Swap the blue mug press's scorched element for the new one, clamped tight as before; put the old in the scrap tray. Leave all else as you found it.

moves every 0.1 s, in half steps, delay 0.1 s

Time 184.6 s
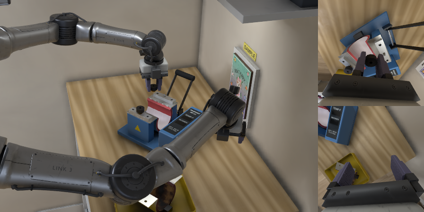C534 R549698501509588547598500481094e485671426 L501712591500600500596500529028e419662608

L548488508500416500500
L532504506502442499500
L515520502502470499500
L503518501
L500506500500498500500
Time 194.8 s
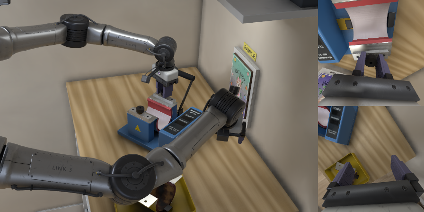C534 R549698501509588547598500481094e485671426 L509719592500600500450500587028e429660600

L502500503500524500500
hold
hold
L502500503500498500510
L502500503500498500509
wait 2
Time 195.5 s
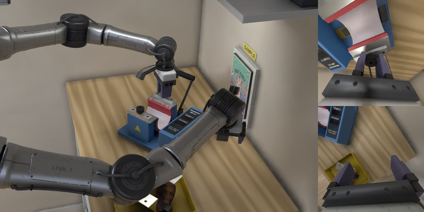C534 R549698501509588547598500481094e485671426 L509719592500600500468500595028e429660600

hold
hold
L499500498500492500500
L500500500500452500500
L500500500500408500500
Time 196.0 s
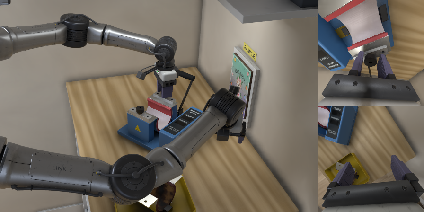C534 R550697501509588547598500481094e485671426 L510719592500600500466500594037e429660600

L500500500500390500500
L500500500500386500500e498498501
L500500500500386500500
L500500500502386499500
L500500500502386499500
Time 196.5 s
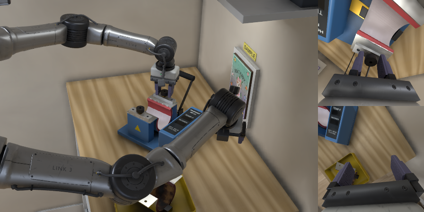C534 R550698501509588547598500481094e485671426 L510719592500600500403500523037e429660600

L500500500499384498500
L500500500499386498500
L500500500500386500500
L500500500500386500500
L500500500500386500500
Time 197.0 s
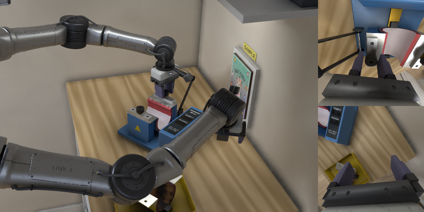C534 R549697501509588547598500481094e485671426 L510719592500600500435501424037e429661600

L498500501500386500500
L500500500500384500500
L500500500500384500500
L500500500500386500500e500498500
L500500500500386500500
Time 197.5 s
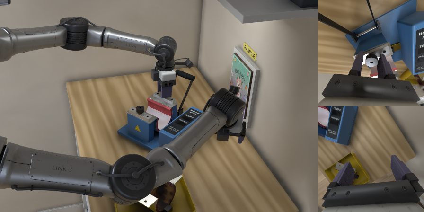C534 R549697501509588547598500481094e485671426 L510719592500600500527500404037e429663600

L500500500500386500500
L500500500500386500500
L500500500500386500500
L500500500500384500500
L500500500500384500500
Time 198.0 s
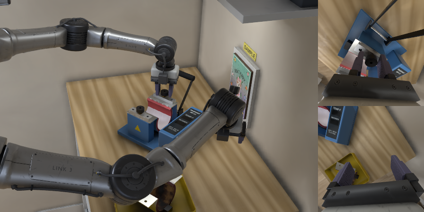C534 R550697501509588547598500481094e485671426 L510719592500600500599500490037e429664600

L500500500500386500500
L500500500500394500463
L500500500500434500500
L499502498500476500500
hold
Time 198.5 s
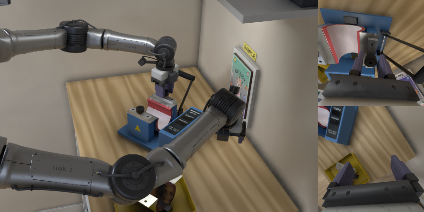C534 R550697501509588547598500481094e485671426 L510719592500600500569500572036e429665600

hold
hold
L500500500500510500500
L500500500500550500500
L500500500500592500500
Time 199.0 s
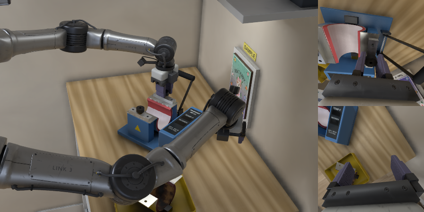C534 R550698501509588547598500481094e485671426 L509719592500600500571500570028e429665600

L500500500500610500500
L500500500500614500500
L500500500500614500500
L499500498500614500500
L499500498500614500500
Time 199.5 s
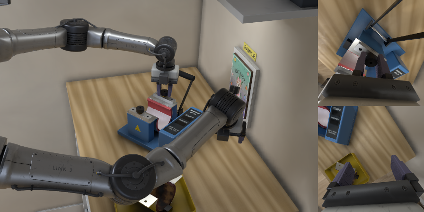C534 R550697501509588547598500481094e485671426 L510719592500600500599500484028e429664600

L497502499500616500500
L497502499500616500500
L497502499500614500500
L497502499500614500500
L497502502500614500500
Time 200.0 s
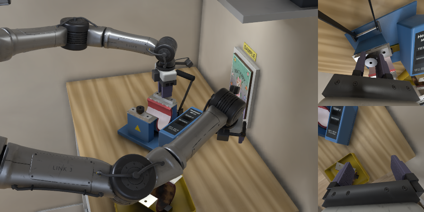C534 R550697501509588547598500481094e485671426 L510719592500600500521500402028e429663600

L497502502500614500500
L497502502500614500500
L497502502500614500500
L498502504500616500500
L498502504500616500500
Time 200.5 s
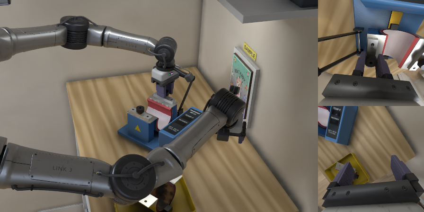C534 R550697501509588547598500481094e485671426 L510719592500600500431500428028e429662600

L498502504500614500500
L498502504500612500500
L499502506500614500500
L499502506500614500500
L500502504500614500500
